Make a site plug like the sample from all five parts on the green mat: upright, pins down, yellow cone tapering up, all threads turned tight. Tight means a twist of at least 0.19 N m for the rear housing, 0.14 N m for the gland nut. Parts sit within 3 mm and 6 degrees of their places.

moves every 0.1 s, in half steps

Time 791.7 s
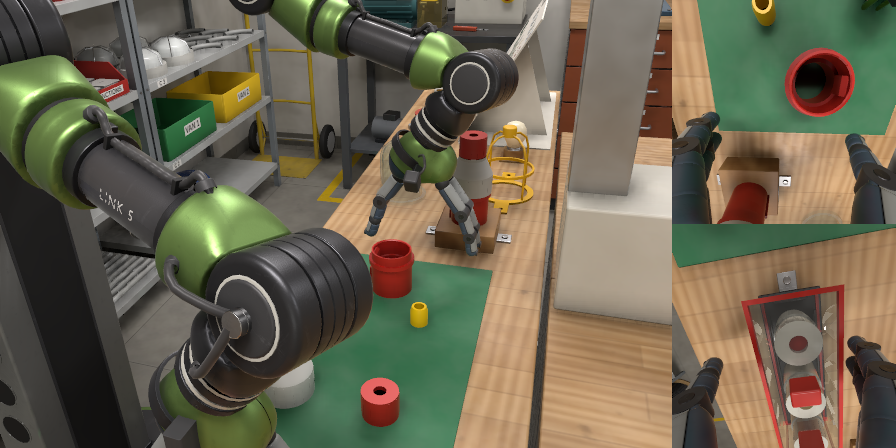C528 R476606334500600500593500463126t500425646i512574647m488574647e429522380 L525606447500600500407500537126t500575645i512426647m488426647e474521487

R499496504t500501500i500499500m500499500 L497498503t500499500i500501500m500501500
R499496502497494497500t500509500i500491500m500491500 L497500503496498499500t500491500i500509500m500509500
R504492500493486491500t500512500i500488500m500488500 L494504500493494497500t500488500i500512500m500512500
R506482500486472482500t500511500i500489500m500489500 L492508499485490494500t500489500i500511500m500511500
R507466505480456473500t500510499i500490499m500490499 L487510499480486492500t500489500i500511500m500511500
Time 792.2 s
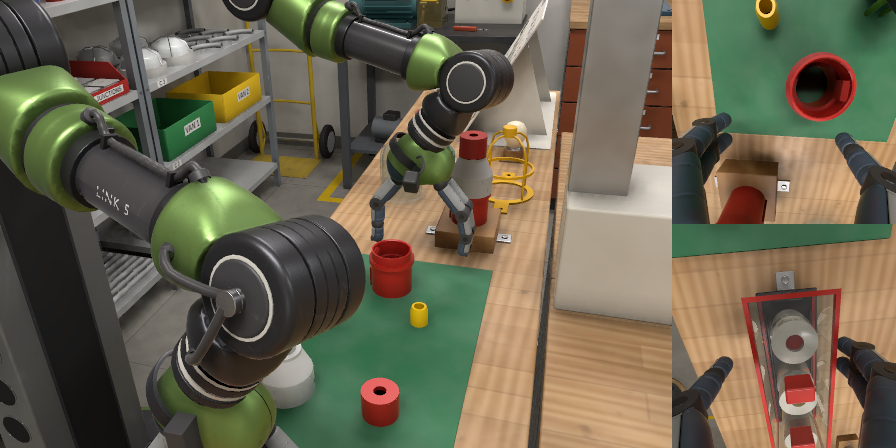C528 R477605334506600496596493472107t500437646i512561647m488561647e426526383 L525607446502600496406503534108t500563646i512438647m488438647e472524488

R503446520476438467500t500511500i500489500m500489500 L480510503473480487500t500497500i500502500m500502500
R495426541473422466500t500511500i500489500m500489500 L470510505465474484500t500489501i500509501m500509501
R489412567471408469500t500512500i500488500m500488500 L461510513458466481500t500498500i500499500m500499500
R485404593471394476500t500511500i500489500m500489500 L450504519449460478500t500491501i500507501m500507501
R486410613474384484500t500511500i500489500m500489500 L439498524443454476500t500501499i500500499m500500499
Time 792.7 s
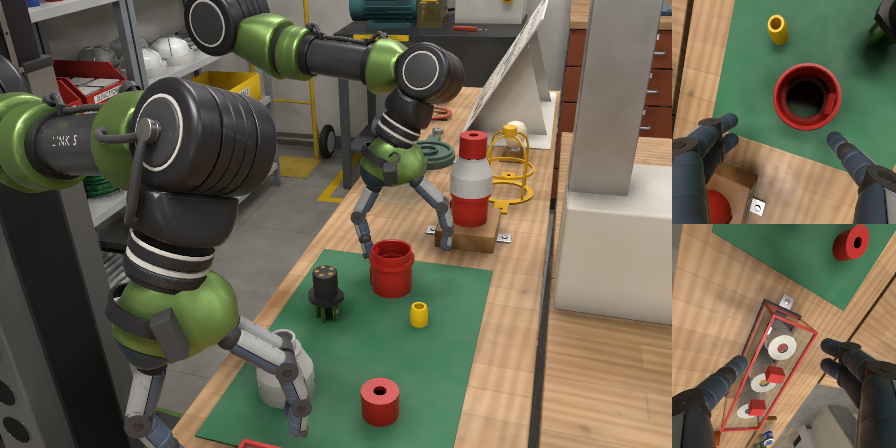C528 R477590344532594490591473532074t500454646i512545647m488545647e406542401 L518609447517594471403520510092t500554647i512445648m488445648e455538502

R493424628477376493500t500511500i500488500m500488500 L431488529439450476500t500496500i500503500m500503500
R503448634482374502500t500503500i500499500m500499500 L426478531436448477500t500503499i500499499m500499499
R518472636484372509500t500506499i500495499m500495499 L422470530433446478500
R529496636486372514500t500502500i500497500m500497500 L423464526431446479500
R537516637487372516500t500505500i500495500m500495500 L423460521430446481500
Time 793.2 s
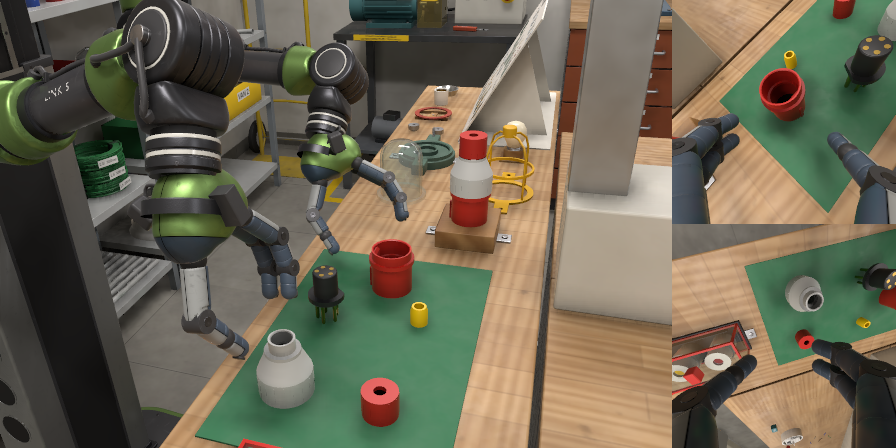C528 R479582371530595508533482593056t500463645i512536646m488536646e392547415 L504604452545571445411529464094t500556646i512445647m488445647e421548523

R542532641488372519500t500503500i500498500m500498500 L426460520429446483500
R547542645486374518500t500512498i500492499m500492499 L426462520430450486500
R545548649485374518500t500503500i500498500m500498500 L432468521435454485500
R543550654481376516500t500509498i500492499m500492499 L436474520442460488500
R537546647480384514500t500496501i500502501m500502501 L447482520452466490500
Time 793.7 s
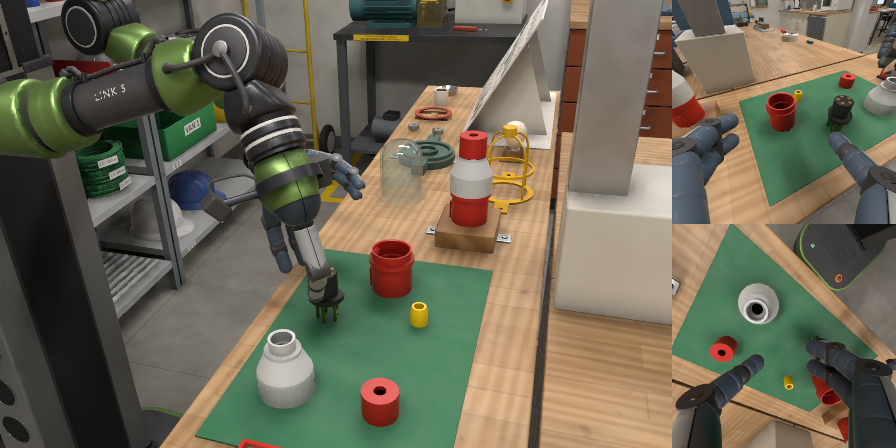C528 R488591400505599513450492586041t500472644i512530646m488530646e392547419 L491596455569539439431511428094t500556646i512445647m488445647e393543536

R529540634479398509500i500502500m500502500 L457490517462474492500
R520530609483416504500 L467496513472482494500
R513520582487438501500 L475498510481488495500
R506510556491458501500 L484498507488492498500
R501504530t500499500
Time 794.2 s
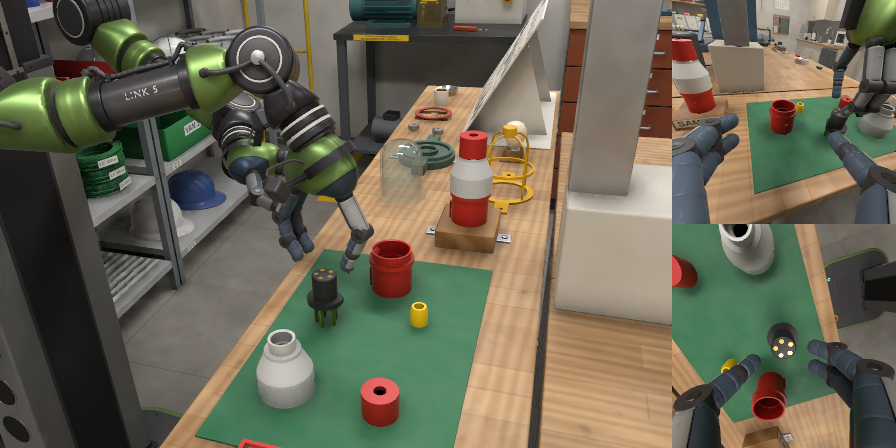C528 R492596419497600501415497552049t500467646i512533646m488533646e393547422 L486595457577527442440500420094t500556646i512445647m488445647e388540542

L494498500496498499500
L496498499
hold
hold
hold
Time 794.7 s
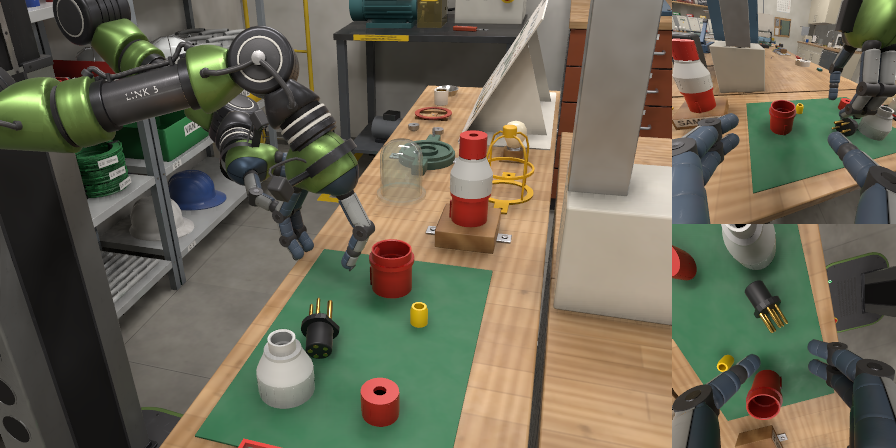C528 R492596420497600501414497550050t500466646i512533646m488533646e392547422 L486595457578526442440500420094t500556646i512445647m488445647e387540543

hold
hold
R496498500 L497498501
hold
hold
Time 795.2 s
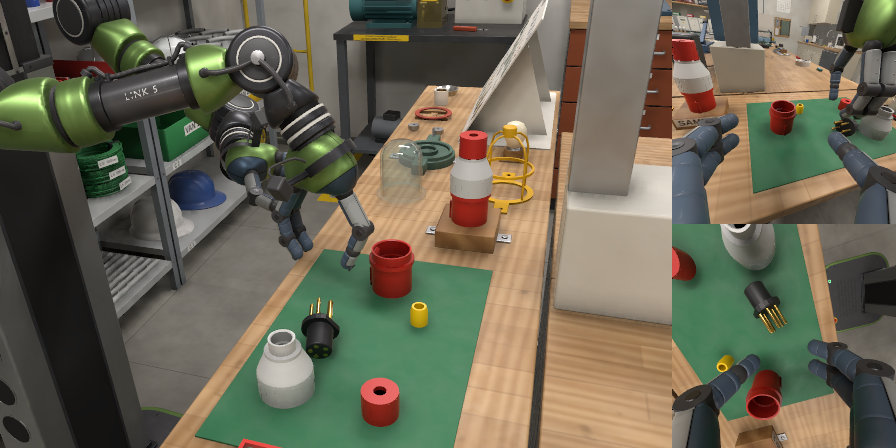C528 R492596420497600501414497551050t500466646i512533646m488533646e392547422 L486595457578526442440500420094t500556646i512445647m488445647e387540543

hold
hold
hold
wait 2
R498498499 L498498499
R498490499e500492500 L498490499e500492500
